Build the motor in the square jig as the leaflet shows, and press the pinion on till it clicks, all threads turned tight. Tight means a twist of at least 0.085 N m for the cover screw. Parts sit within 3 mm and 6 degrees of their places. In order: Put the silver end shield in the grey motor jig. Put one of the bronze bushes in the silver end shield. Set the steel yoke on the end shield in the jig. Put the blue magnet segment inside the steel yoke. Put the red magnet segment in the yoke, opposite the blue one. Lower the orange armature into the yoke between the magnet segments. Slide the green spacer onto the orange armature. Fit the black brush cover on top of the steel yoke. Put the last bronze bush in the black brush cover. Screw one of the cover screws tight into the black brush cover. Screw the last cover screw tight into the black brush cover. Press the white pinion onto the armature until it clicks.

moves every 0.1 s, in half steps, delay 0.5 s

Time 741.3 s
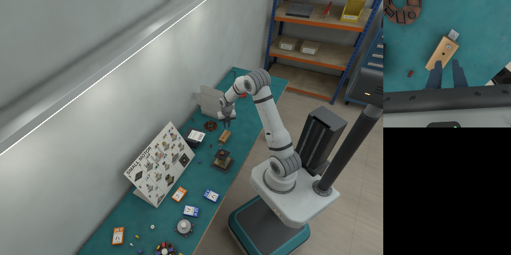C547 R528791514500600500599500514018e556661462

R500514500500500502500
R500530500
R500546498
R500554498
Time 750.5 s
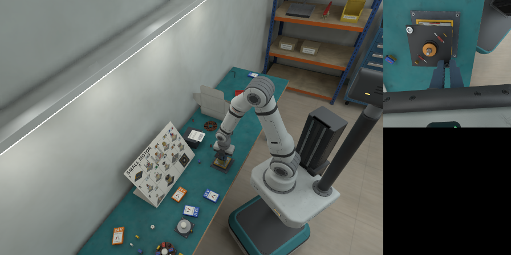C547 R518789448500600500585500447009e550646427

R498504500500572500500
hold
R498504500500506500500
hold
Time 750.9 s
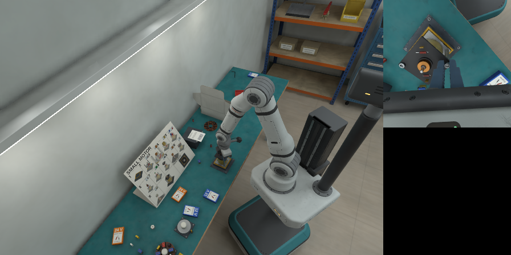C547 R518789448500600500519500402009e550646427

R498504500500500500510
R498504500500500500506
hold
hold
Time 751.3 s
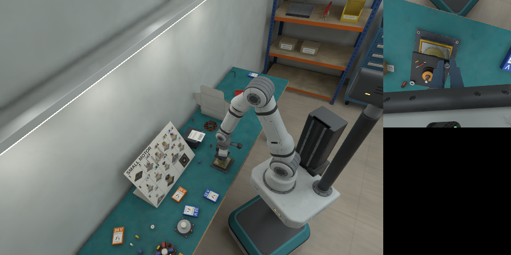C547 R518789448500600500477500403009e550646427

R500498500500492502500
R500498500500454502500
R500500500500412500500
R500500500500390500500
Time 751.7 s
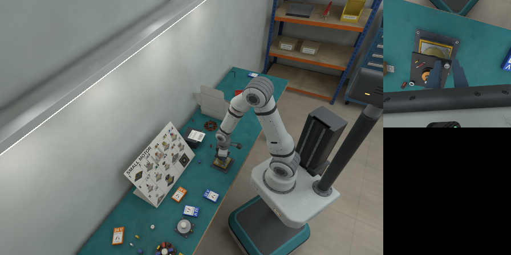C547 R518790448500600500476500403016e550647428

R500500500500384500500
R500500500500384500500
R500500498500384500500
R500500500498384500500
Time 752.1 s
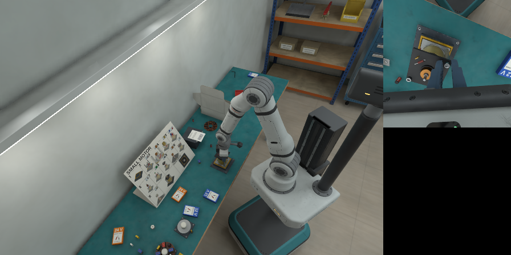C547 R518790448500600500498500400015e550646428

R500500500498384500500
R500500500500384500500
R500500500500384500500
R502500500500384500500
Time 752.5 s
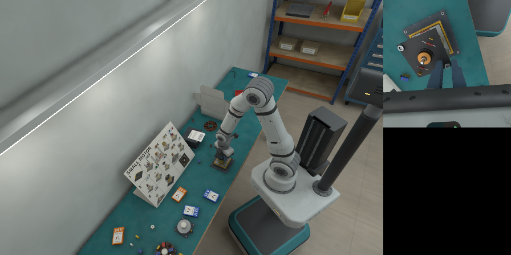C547 R518790448500600500572500430015e550646428

R502500500500386500500
R500500500500384500500
R500500500500384500500
R500500500500384500500
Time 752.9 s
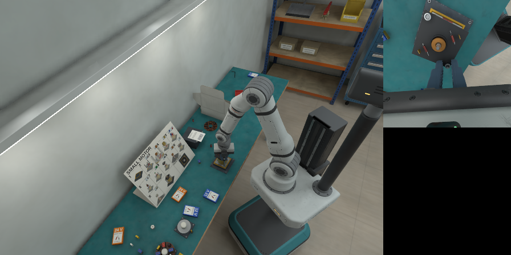C547 R518790448500600500600500506015e550647428

R500498500500384500500
R500498500500384500500
R500500500500384500500
R500500500500384500500
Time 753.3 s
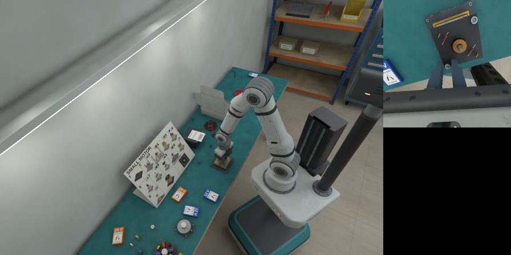C547 R518790448500600500563500577015e550646427

R500500500500384500500
R500500500500386500500
R500500500500386500500
R500500500500384500500
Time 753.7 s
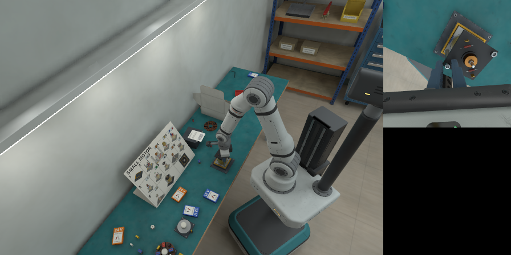C547 R518790448500600500486500599015e550646427

R500500500500384500500
R500500500500384500500
R500500500500392500500
R500500500500430500500
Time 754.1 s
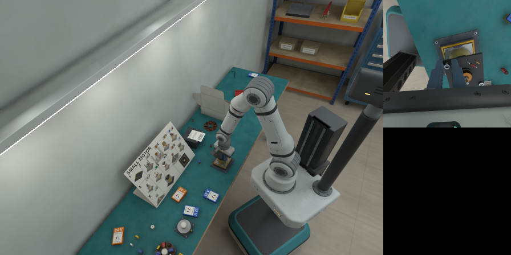C547 R518790448499600500418499557015e550646427

R500500500500472500500
hold
R500500500500500500485
hold
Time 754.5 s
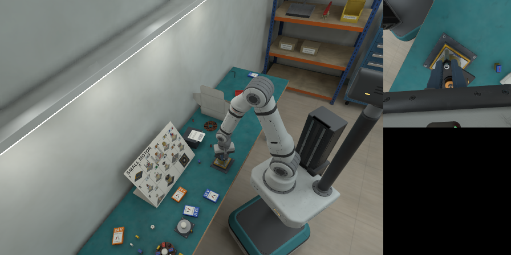C547 R518790448500600500402500478015e550646427

hold
hold
R498498500500508500500
R498498500500546500500
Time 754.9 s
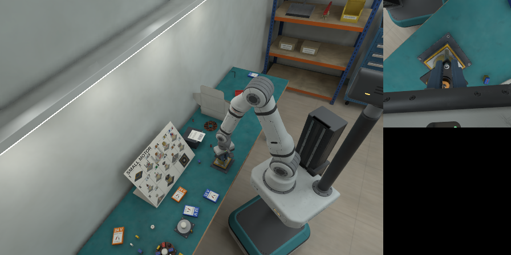C547 R518790448500600500409500458015e550646427

R500500500500588500500
R500500500500612500500
R500498500500616500500
R500498500500616500500
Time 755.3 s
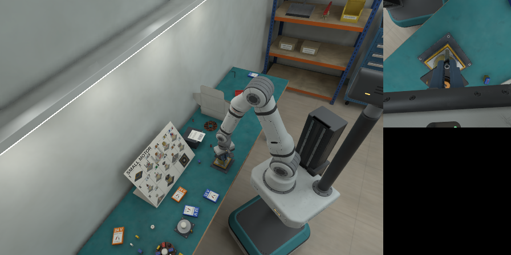C547 R518790448500600500409500458009e550646428

R500498500500616500500
R500498500500616500500
R500498500500616500500
R500498500500616498500
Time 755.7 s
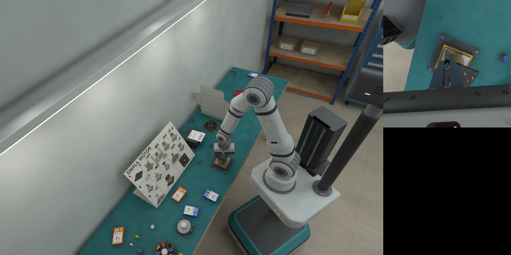C547 R518790448500600500402500519009e550646428

R500498498500616498500
R500498498502616500500
R500498498502616500500
R500498498500616500500
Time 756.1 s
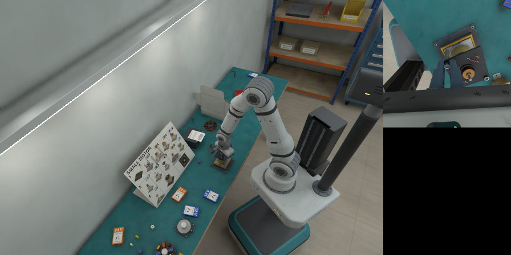C547 R518790448499600500447500585009e550646428

R500498498500616500500
R500498498500616500500
R500498498500614500500
R500498498500614500500
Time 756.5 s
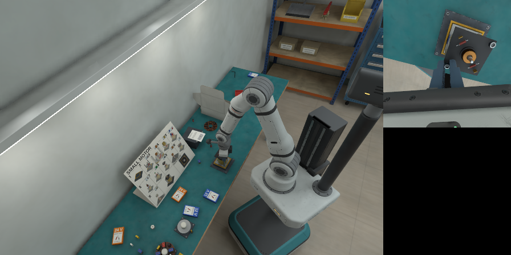C547 R518790448500600501527499596009e550646427

R500498498500616500500
R500498498500616500500
R500498498500616500500
R500498500500616500500
